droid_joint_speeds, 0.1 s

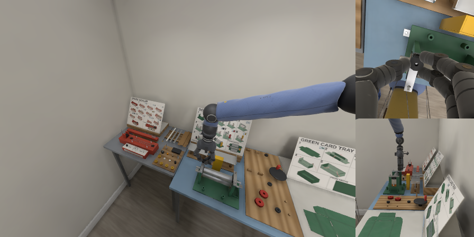R joints 103 11 -114 108 -65 6 -96, 648 86 178, -1 0 -100, 21 -98 0, 12, tips 0 -18 176, 15 17 177, -15 16 177. Torso joints 793. Base. Camera 138 34 827, 75 35 -56, 42 -91 0

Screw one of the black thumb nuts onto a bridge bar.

[-0.13, 0.07, 0.15, -0.01, -0.15, -0.07, 1.77, 1.00, 0.000, 0.000, 0.000, 0.000, 0.000, 0.000, 0.000, 0.000, 0.000, 0.004, 0.000, 0.000, 0.00]
